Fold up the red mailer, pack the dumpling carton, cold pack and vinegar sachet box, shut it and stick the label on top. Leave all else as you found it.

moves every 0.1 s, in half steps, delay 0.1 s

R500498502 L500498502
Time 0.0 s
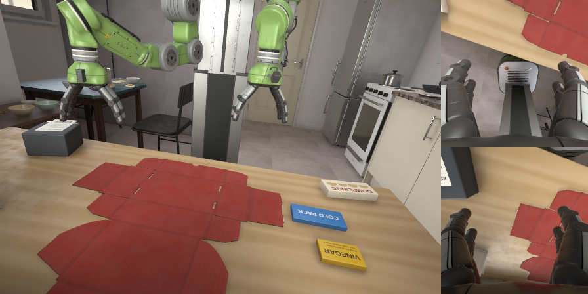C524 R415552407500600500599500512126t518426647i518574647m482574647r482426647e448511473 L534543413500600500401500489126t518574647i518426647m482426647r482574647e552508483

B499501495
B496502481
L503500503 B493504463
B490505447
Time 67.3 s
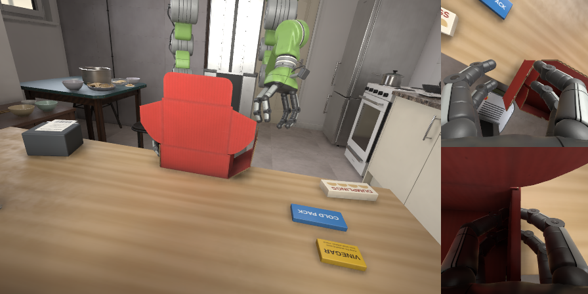C524 R463581411479573435402486515003t519488645i518507644m482503644r482484642e460536527 L543543404487590459409473469056t519536647i518464646m482464647r482536646e557522497

L523512449483558487500
L527530442479568485500
L520550455481558487500
L503564482486536493500
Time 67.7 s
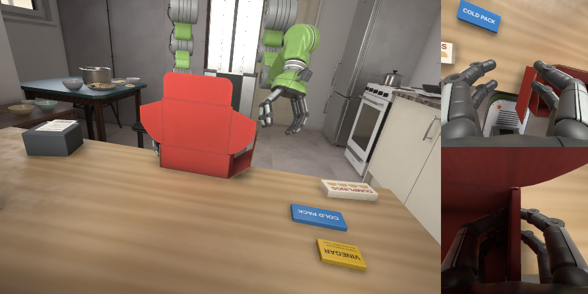C524 R463581411479573435402486516003t519488645i518507644m482503644r482484642e460536527 L547546396480588457402478501056t519536647i518464646m482464647r482536646e557523493

R498520502 L480566507490514499500
L443546529490502505500
L416520539488498509500
L410504533492498508500
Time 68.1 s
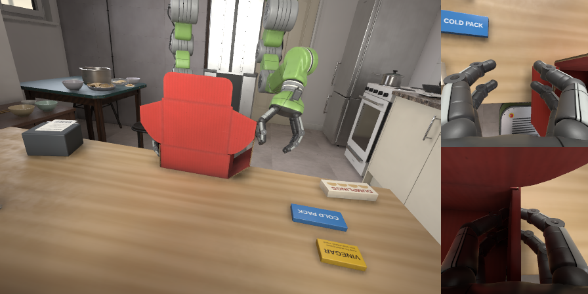C524 R463581411479573435402486515003t519488645i518507644m482503644r482484642e460536527 L542557396475585453403481518056t519536647i518464646m482464647r482536646e557528498

L417504522496500506500
L427506512500500506500
L434508510500500506500
L442512509r500501501
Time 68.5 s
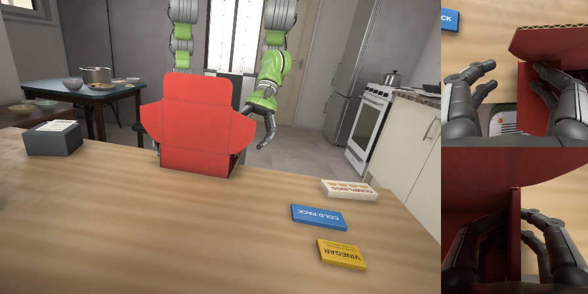C524 R463581411479573435402486515003t519488645i518507644m482503644r482484642e460536527 L525558401472582450404478518056t519536647i518464646m482464647r482535646e557530504

L448518509496500502500r500502501
L460528506496500502500
L470536504496500502500
L482546503496500500500r500502500
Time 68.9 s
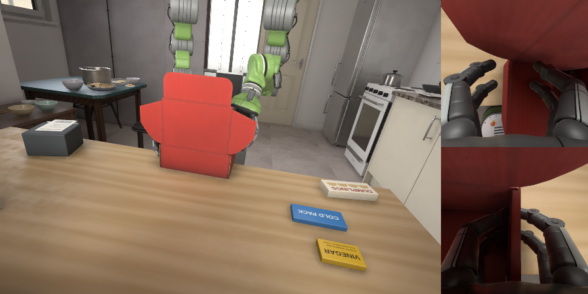C524 R463581411479573435402486515003t519488645i518507644m482503644r482484642e460536527 L514561403470580449404476518056t519536647i518464646m482464647r482535647e558531505

L490550501494500498500r500502500
L496534500r500502500
hold
hold
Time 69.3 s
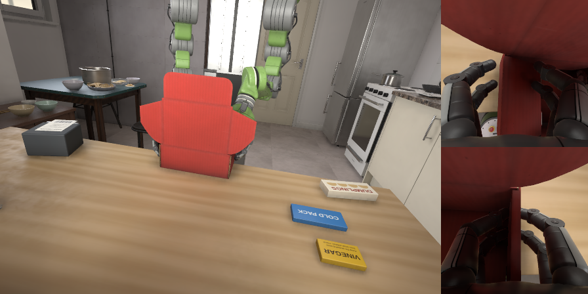C524 R463581411479573435402486515003t519488645i518507644m482503644r482484642e460536527 L512570403471579446404477518056t519536647i518464646m482464647r482537647e559533507

Lr500499500
L502502498
Lr500498500
hold
L500504498498498498500t500497500i500503500m500503500r500499500
L500516498494498492500t500495500i500505500m500505500r500500499
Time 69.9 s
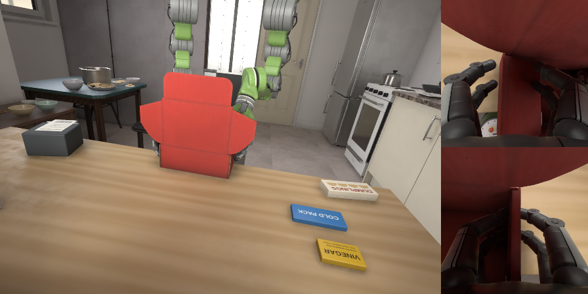C524 R463581411479573435402486516003t519488645i518507644m482503644r482484642e460536527 L512570403471579446404477518055t519536647i518464646m482464647r482538647e559533507

L500528498487498487500t500495500m500505500r500500499
L500532498483498481500t500495500i500505500m500506500r500499500
L500530498481498479500t500495500i500505500m500506500r500500501
L500522498483500479500t500495500i500505500m500506500
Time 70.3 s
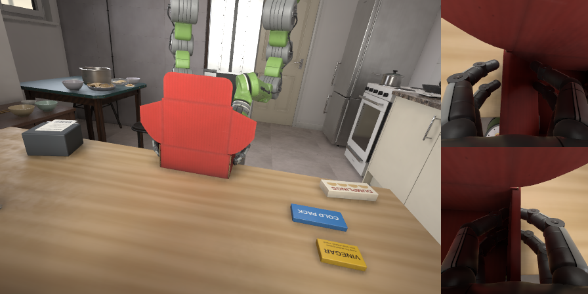C524 R463581411479573435402486516003t519488645i518507644m482503644r482484642e460536527 L512574403479576438402488518044t519530647i518470647m482470647r482539646e560534509

L500518496485500481500t500495500i500505500m500506499
L502516496489500483500t500495500i500505500m500506500r500499500
L502516498493500484500t500495500i500505500m500506500r500499500
L502514498497500488500t500495500i500505500m500499500r500499500
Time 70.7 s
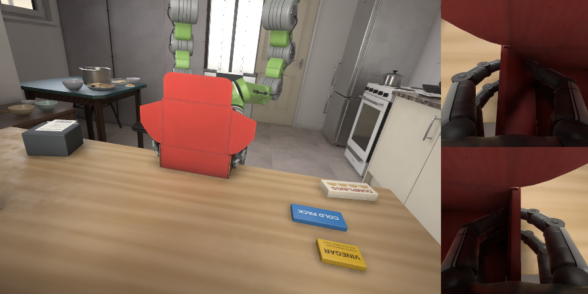C524 R463581411479573435402486516003t519488645i518507644m482503644r482484642e460536527 L512578403489572431402503519031t519523647i518475647m482476647r482540647e561536510

L502510498499500490500t500495500i500501500m500498500
L502508498500500492500t500495498i500510497m500511497r500489499
L502508498500500494500t500484493i500527489m500529489r500472494
L504506498t500474486i500540478m500541478r500458485
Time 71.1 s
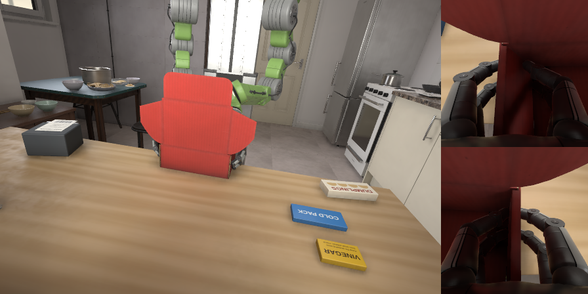C524 R463581411479573435402486516003t519488645i518507644m482503644r482484642e460536527 L513579402494571430402510519024t519518646i518478646m482480646r482535646e561536509

Lt500475487i500541476m500539477r500464486
L498502502r500474489
L494500504t499486492i500532481m500531481r500485494
L494500504m500530481r500488495
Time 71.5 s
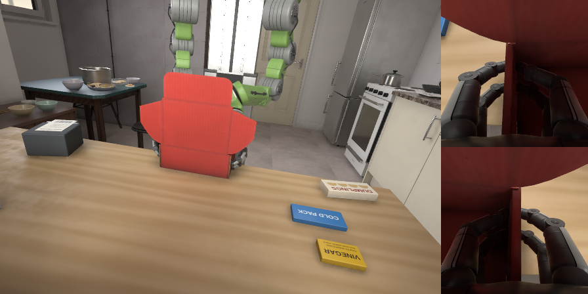C524 R463581411479573435402486515003t519488645i518507644m482503644r482484642e460536527 L515579402495571430402511519003t519506641i518487643m482490643r482509639e561536509

L496500502r500487494
L496510502
L496520502
L494528504
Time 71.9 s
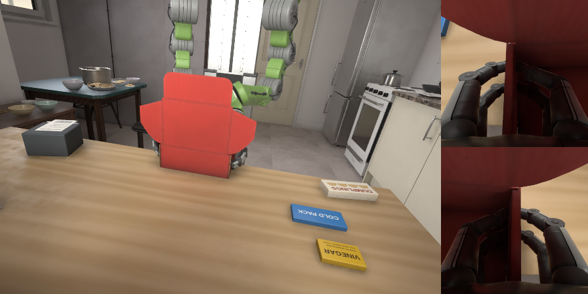C524 R463581411479573435402486515003t519488645i518507644m482503644r482484642e460536527 L515580402494571430402511519003t518507641i518488643m482490643r482510639e561536509

L496534504
L496540504
L496542504
L496544504
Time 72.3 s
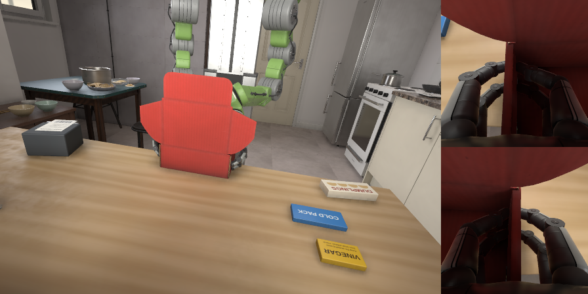C524 R463581411479573435402486515003t519488645i518507644m482503644r482484642e460536527 L515580402495570429402511518003t518507641i518488643m482490642r482509639e561536509

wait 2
L496546504t500491496i500524488m500523488r500495500
L496548504t500497499i500516493m500514494r500504503
Lt500501501i500510497m500508497r500511505
Lt500504502i500506498m500505499r500514504
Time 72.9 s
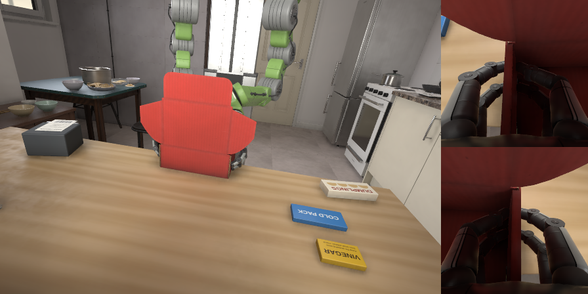C524 R463581411479573435402486515003t519488645i518507644m482503644r482484642e460536527 L515580402495570429402511519004t519507641i518487643m482490643r482510640e561536509

L498540502t500505502i500503499m500503499r500513503
L498538502t500506502i500502500m500501500r500515504
L500528502t500505502i500501500m500500501r500517505
L500518502t500504502i500501501m500500501r500519506
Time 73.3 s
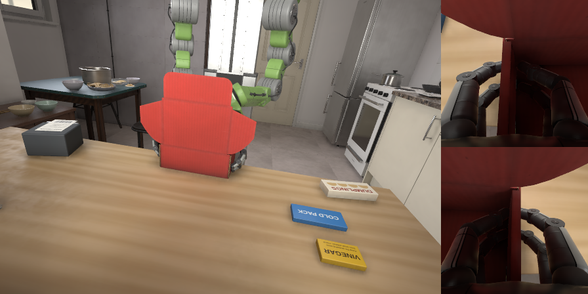C524 R463581411479573435402486515003t519488645i518507644m482503644r482484642e460536527 L514582402495572431402511518012t519512643i518484644m482487644r482513640e560536508

L500506502t500503501i500501500m500500501r500520506
L500498502t500497501i500505500m500505500r500515506
L500498500t500496500m500505499
Lm500504499r500510503
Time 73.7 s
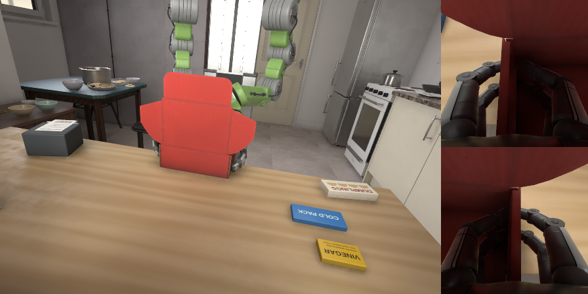C524 R463581411479573435402486515003t519488645i518507644m482503644r482484642e460536527 L514581402495572431402511519016t519515645i518483645m482486645r482519643e560536509

L498502498498500500500i500505499m500504499r500508502
Li500504499
Lm500503499r500507502
hold
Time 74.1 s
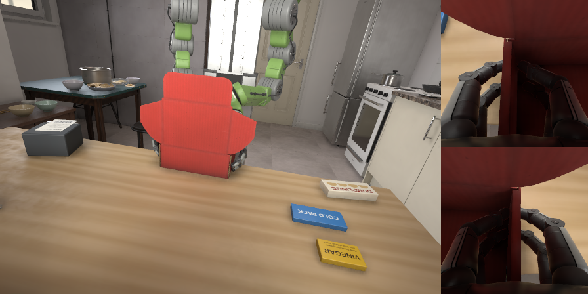C524 R463581411479573435402486515003t519488645i518507644m482503644r482484642e460536527 L515581402495572431402511518011t519512645i518485646m482487646r482522644e561536509

hold
R500502498500500500500 L500502498500500500500
hold
hold
Lt500498500i500504499m500503499r500504502
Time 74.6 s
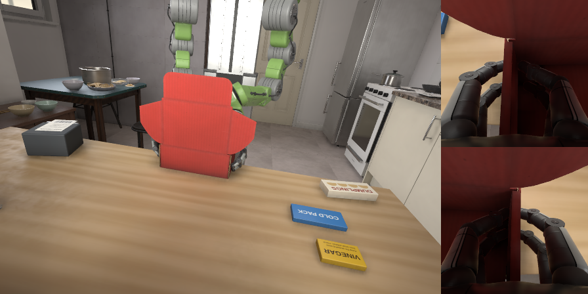C524 R463581411480574436402487515003t519488645i518507644m482503644r482484642e460536527 L515581402495572431402511518011t519512645i518485646m482488645r482522644e561536509

hold
Li500504499m500503499
hold
Lt500497499i500508497m500507498r500500501
Lt500488494i500521490m500520491r500487496
Lt500479488i500534480m500533480r500472488
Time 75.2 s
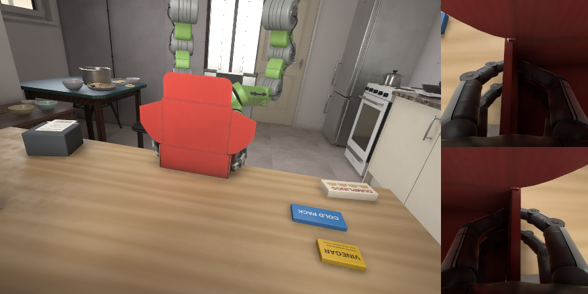C524 R463581411480574436402486515003t519488645i518507644m482503644r482484642e460536527 L515581402495572431402511518007t519509645i518486646m482489645r482522644e561536509

R500502494 L496502494t500476485i500539474m500537474r500468484
R495502486 L491500486i500537475m500535475r500479489
R491500472 L487500473r500480490
R488500461 L482500461500502502500m500535476
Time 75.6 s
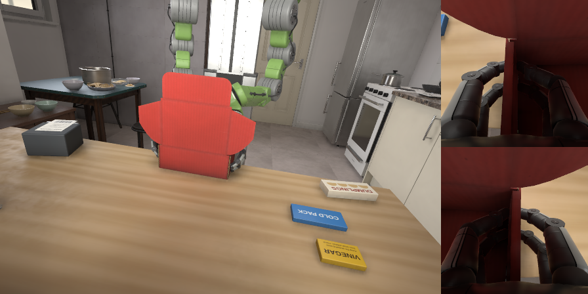C524 R462581410480574436402486515003t519488645i518507644m482503644r482484642e460536526 L514581400496572431402512518003t519508644i518489645m482492644r482511641e560536508

R485500451498502500500 L479500451
R483500449 L479500447
R483500451 L479500449500502502500
R486500457498502502500 L482500455
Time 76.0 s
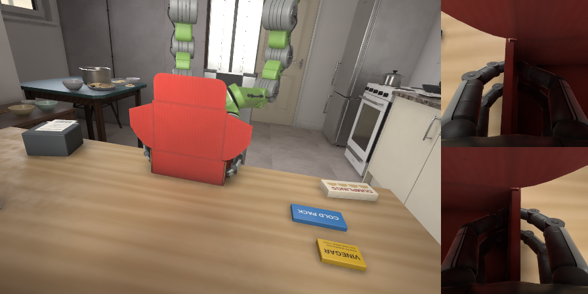C524 R458581400479574436402487516003t519488645i518507644m482503644r482484642e461536518 L511581390495572431403512519003t519508644i518489645m482492644r482511641e555537500

R490500468 L484500469
R495500478 L489500481
R497500490 L493500490
hold
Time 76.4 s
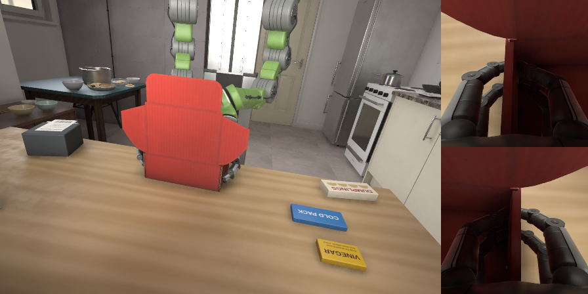C524 R456581394479574436402486517003t519488645i518507644m482503644r482484642e462536511 L509581384495572431403512520003t519508644i518489645m482492644r482511641e551536494

hold
hold
B504500500
B514502500
B528504501
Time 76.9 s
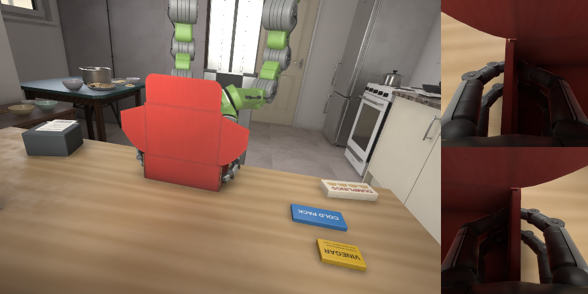C524 R456581394479574436402486517003t519488645i518507644m482503644r482484642e462536510 L508581384495572431403512520003t519508644i518489645m482492644r482511641e551536493

R502502492 B540506502
B547506502
B548507501
B544506501
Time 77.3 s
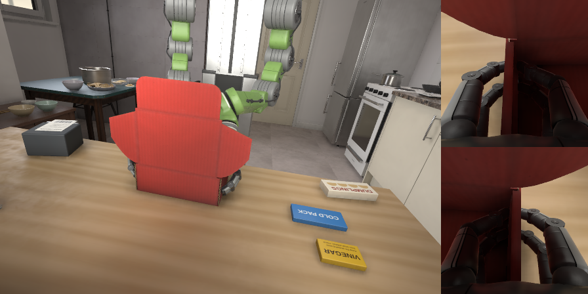C524 R456581376479574436402486516003t519488645i518507644m482503644r482484642e461536496 L508581366495572431403512519003t519508644i518489645m482492644r482511641e550536479

B533505501
B518502501
hold
hold
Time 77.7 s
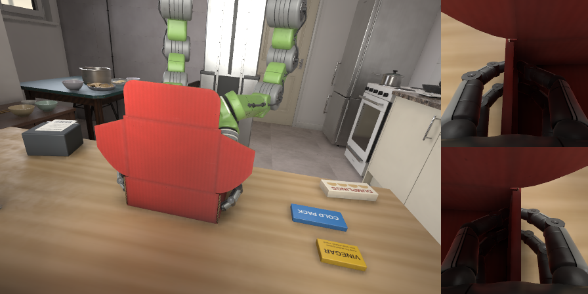C524 R455581364479574436402486516003t519488645i518507644m482503644r482484642e460535482 L507581354495572431403512519003t519508644i518489645m482492644r482511641e550536465

hold
hold
hold
hold
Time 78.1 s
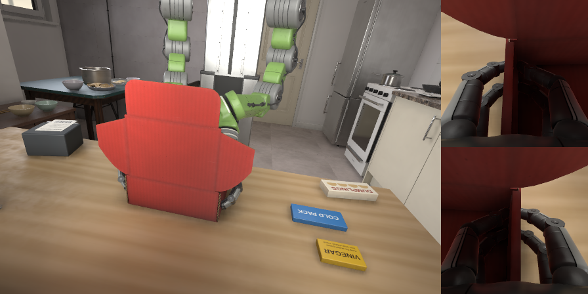C524 R455581365479574436402486516003t519488645i518507644m482503644r482484642e460536482 L508581355495572431403512519003t519508644i518489645m482492644r482511641e549536465

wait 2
Rt500519490i500474485m500475484r500520491 Lt500483491i500527485m500526485r500485493
Rt500506498i500492497m500492496r500506498 Lt500495498i500509497m500508497r500495499
Rt500499500i500501500m500501500r500499500 Lt500501500i500499500m500499500r500501500
Rt500499500r500499500 Lt500501500r500501500
Rt500498499i500501499m500501499r500499500 Lt500502500i500499500m500499500r500502500
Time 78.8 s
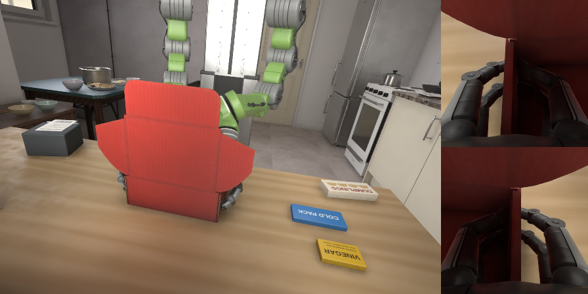C524 R455581365479574436402486516006t519487645i518509645m482505645r482483643e460536481 L507581355495572431403512519005t519509644i518487646m482490645r482512642e549536465

Rt500498499i500501499m500501499r500498500 Lt500502500i500499499m500499499r500502500
Rt500494500i500508500m500508500r500493501 Lt500508501i500494500m500492500r500508502
Rt500494502i500512502m500517502r500488504 Lt500509501i500491500m500489500r500511503
Rt500495502m500515502r500485504 Lt500508501i500492501m500490501r500511504
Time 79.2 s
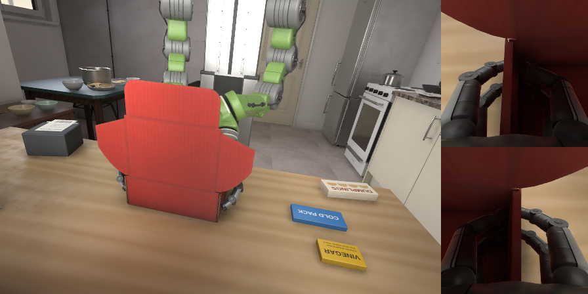C524 R455581365479574436402486516012t519484644i518512644m482508644r482481642e460536481 L507581355495572431402511519012t519513645i518485645m482487645r482515642e549536465

Rm500509502r500484505 Lt500505501i500496501m500495501
Rt500498500r500483504 Lm500498501r500508504
Rt500498500r500482504 Lt500502501r500509504
Rr500482503 Lr500510503
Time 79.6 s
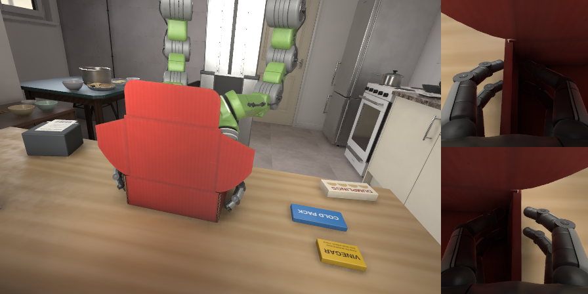C524 R455580365479573435402486516027t519479646i518522646m482522646r482476645e460536482 L507581355495572431402511519028t519521646i518477646m482478646r482521644e549536465

Rr500482503 Lr500511503
Rr500482503 Lr500512503
R502508500500500500500r500482503 Lr500513503
Rr500493503 Lr500513503
Rr500502501 Lr500514503
R502502504t500498500i500503500m500503500 L500498504t500504500i500496500m500496500r500518502
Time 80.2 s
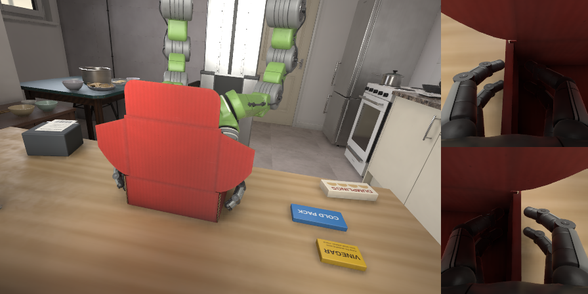C524 R455580364479573435402486516029t519477646i518522646m482522647r482472646e460536482 L507580355495572431402511519029t519522647i518477646m482478646r482524646e549536465

R505472520r500502501 L503468520t500510500i500491500m500490500r500525501
R506440536 L506438536t500514500i500486500m500486500r500530499
R508414546 L508414544t500516500i500484500m500484500r500517498
R506414548500504498500 L514414545500496502500i500488500r500501499
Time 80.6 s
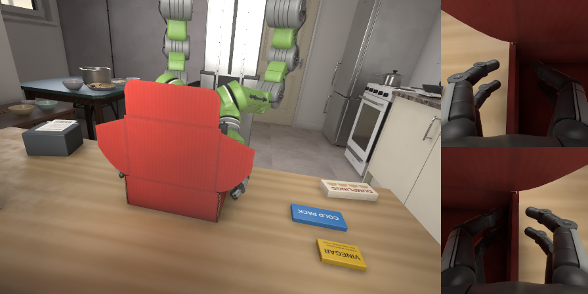C524 R456573369479573435402486516033t519475646i518525646m482525647r482474647e460535485 L508572359495572431403511519051t519534647i518467647m482467646r482551647e551535468

R492422540505520488500r500501499 L530430533506478508500m500493500r500491500
R475436531509536476500 L545452518515460515500r500490500
R461456522512550463500 L556478501521444523500r500493500
R451470516514560459500 L564494495525434525500
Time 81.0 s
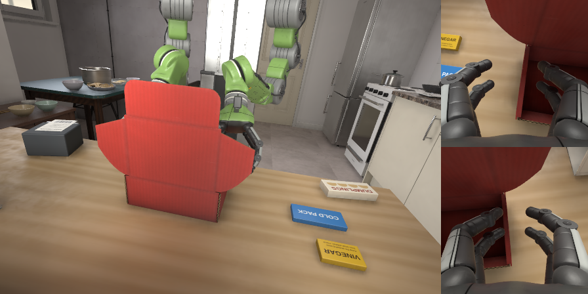C524 R454559377477578441405496532034t519475646i518525646m482525647r482475646e459531488 L515560366501576435400503502069t519543647i518458647m482458646r482545647e553532471

R447474513516564457500 L568498493525430525500
R447474513516564457500 L572498497525430525500
R448472510516562457500 L582498502525432527500
R450472504516562457500 L597500509525432525500
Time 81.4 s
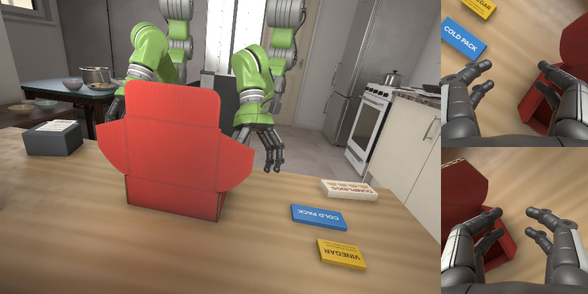C524 R443554380482590460430517570034t519475646i518525646m482525647r482475646e458527479 L530561365513587453412489455069t519543647i518458647m482458646r482543647e550529463

R450474494518564459500 L609500519523436523500
R451476482520564463500 L617500527521440521500
R456474464522564465500 L622500536519448519500
R459474446524564467500 L624502540519456517500
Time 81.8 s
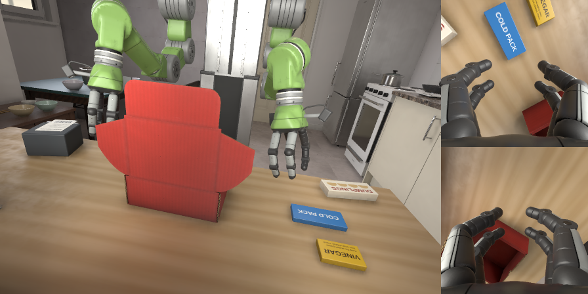C524 R433550378494597478473520594034t519475646i518525646m482525647r482475646e453519464 L552561369513596474441486420069t519543647i518458647m482458646r482543647e553526458

R463472430525564469500 L624502544517458515500
R469474427523558475500 L622500542515460513500
R482482453515536485500 L622500544515460513500
L624500544517458515500
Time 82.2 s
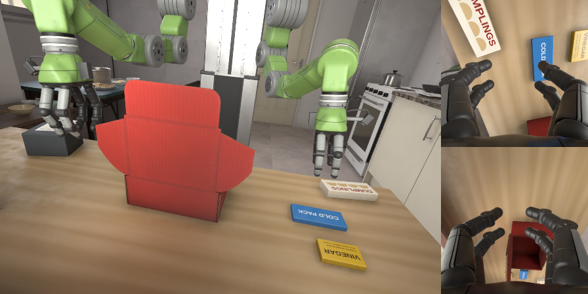C524 R427545365509599495518503598034t519475646i518525646m482525647r482475646e443505442 L577562378508599487468490406069t519543647i518458647m482458646r482543647e558524458

L624500546517458515500
L614500543515464513500
R500498502498500500500 L571500527508478508500
hold
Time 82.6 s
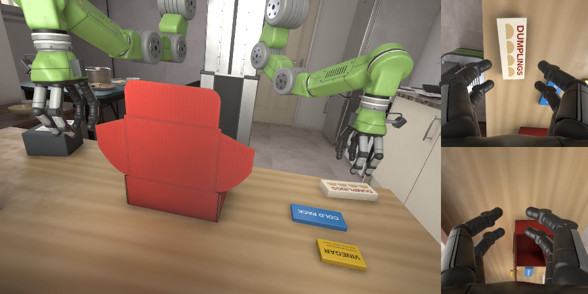C524 R427544364509599495520503598034t519475646i518525646m482525647r482475646e442503439 L600563387498600499495499400069t519543647i518458647m482458646r482543647e566520454

hold
hold
L498496502500500498500
hold
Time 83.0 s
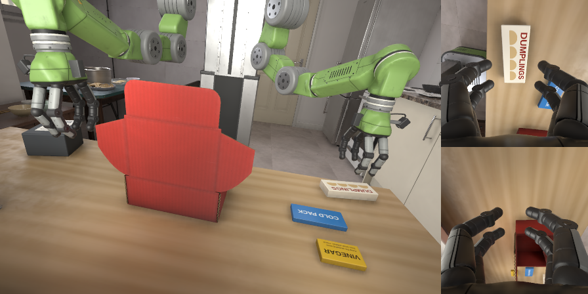C524 R426545364510599495521503598034t519475646i518525646m482525647r482475646e442503438 L601563387499600500496499400069t519543647i518458647m482458646r482543647e567519453

R502498506
R500498508
R500498506
hold
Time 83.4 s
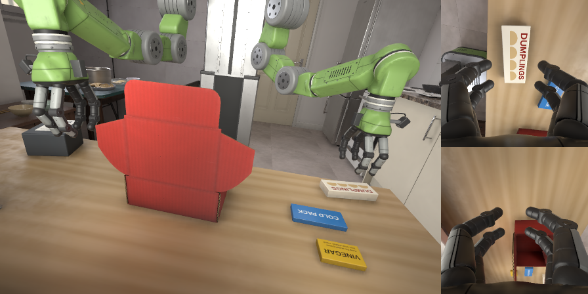C524 R426545365509599495520503598034t519475646i518525646m482525647r482475646e442503439 L601563387499600500496500400069t519543647i518458647m482458646r482543647e567519453

hold
L500534500
L500568498
L500584498
L500576498
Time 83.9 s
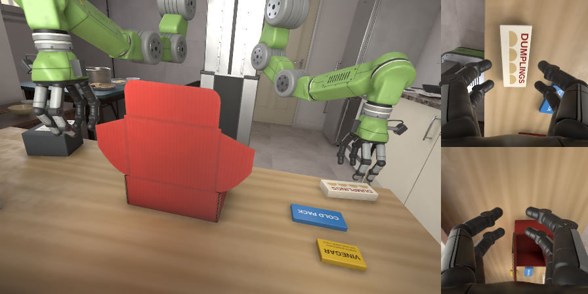C524 R426544365510599495520503598034t519475646i518525646m482525647r482475646e442503439 L601569386499600500496500400069t519543647i518458647m482458646r482543647e567523453

L498562500
L498548502
L498528502
hold
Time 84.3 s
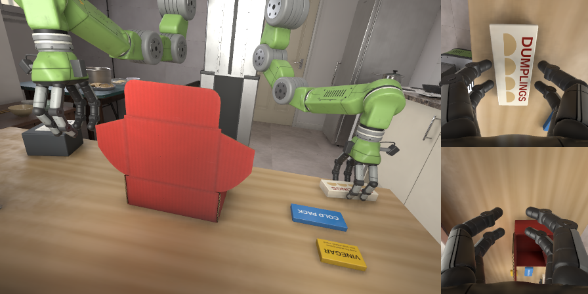C524 R427544365509599495520503598034t519475646i518525646m482525647r482475646e442503439 L601583386499600500496500400069t519543647i518458647m482458646r482543647e566529454

hold
hold
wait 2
L500496506
hold
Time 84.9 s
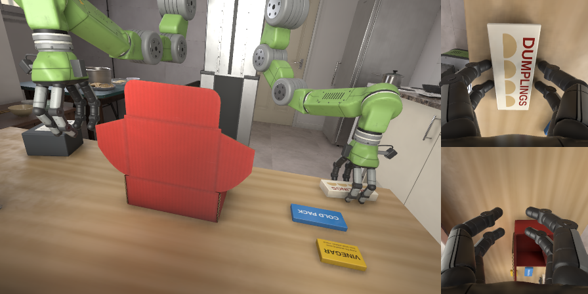C524 R426544365510599495520503598034t519475646i518525646m482525647r482475646e442503439 L601584386499600500496500400069t519543647i518458647m482458646r482543647e566529455

hold
L500498502
hold
Lt500499500i500501500m500501500r500499500
Lt500495500i500505500m500505500r500495500
hold
Lt500495500i500505500m500505500r500495500
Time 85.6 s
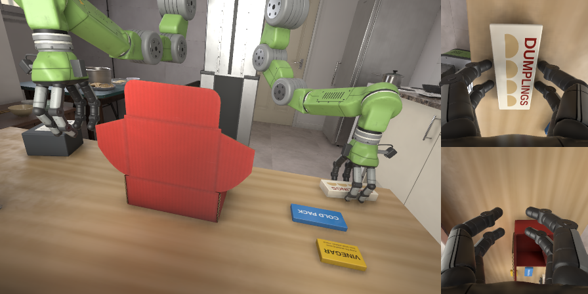C524 R426544365510599495520503598034t519475646i518525646m482525647r482475646e442503439 L601584386499600500496500400066t519541647i518459647m482459646r482542647e566529455

Lt500495500i500505500m500505500r500495500
Lt500495500i500505500m500505500r500495500
Lt500495500i500505500m500505500r500495500
Lt500498500i500503500m500503500r500497500
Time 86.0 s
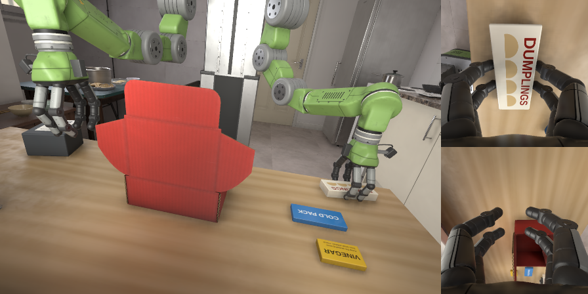C524 R426544365510599495520503598034t519475646i518525646m482525647r482475646e442503439 L601584386499600500496500400055t519535647i518464647m482465647r482536647e566529455

Lt500492498i500511498m500511498r500489498
Lt500487497i500519496m500519496r500482496
Lt500485496i500522495m500521495r500479495
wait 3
L500498502
L500482502
L500456502
L500424502
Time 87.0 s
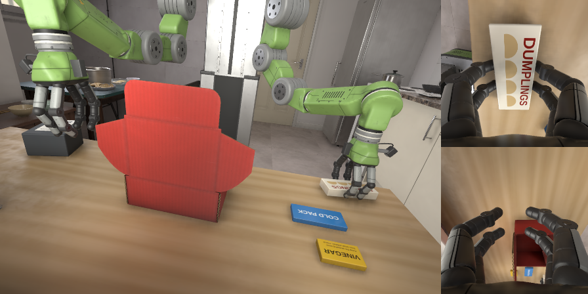C524 R427544365509599495520503598034t519475646i518525646m482525647r482475646e442503439 L601582386499600500497500400052t519534646i518466646m482466646r482534646e566529455

L496398500
L468400492500502500500
L431420477
L398452467502504500500
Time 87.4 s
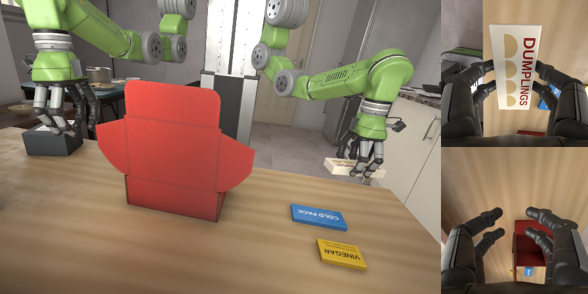C524 R427544365509599495520503598034t519475646i518525646m482525647r482475646e442503439 L597564385499600499496499400052t519534646i518466646m482466646r482534646e566522454

L380476460502504502500
L372492458500504502500
L370496458500504502500
L370494460500504502500
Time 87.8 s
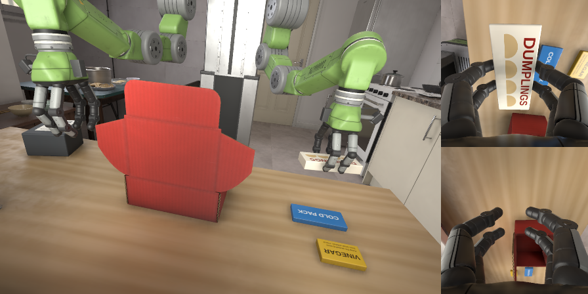C524 R426545365509599495520503598034t519475646i518525646m482525647r482475646e442503439 L573559377500600499493499400052t519534646i518466646m482466646r482534646e561519450

L370494460500504502500
L370496462498504500500
L368496468498504502500
L369496480498506502500
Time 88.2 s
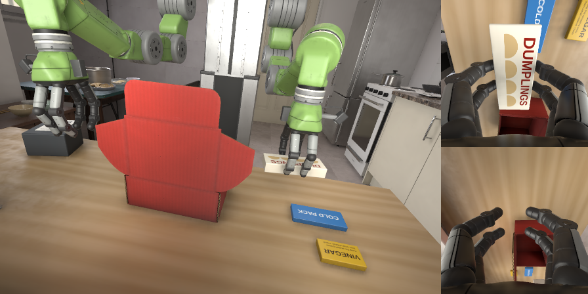C524 R426544365509599495520503598034t519475646i518525646m482525647r482475646e442503439 L546559369500600500491500400052t519534646i518466646m482466646r482534646e554519443

L367496492498506502500
L368498506498506502500
L371498516498506502500
L371498520500506502500
